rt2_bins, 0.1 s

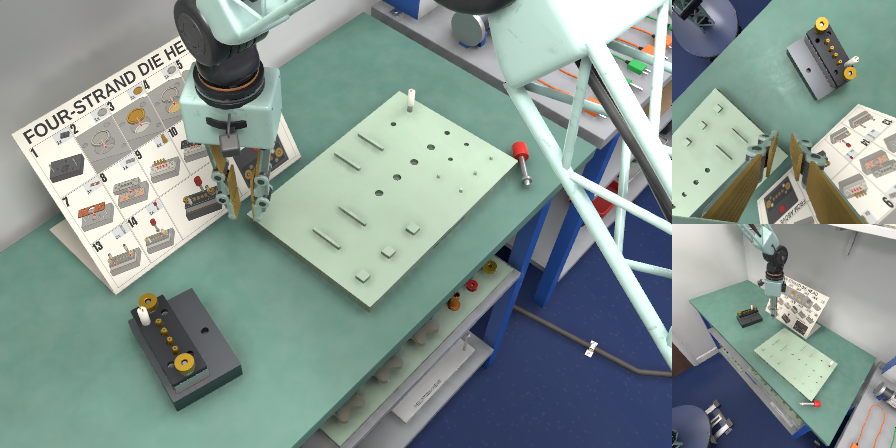R 898 -60 144, 0 1 -100, 79 61 1, 25. Camera 294 377 1041, 42 -44 -79, -72 -69 0

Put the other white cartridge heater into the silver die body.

0 130 109 128 128 128 128 219
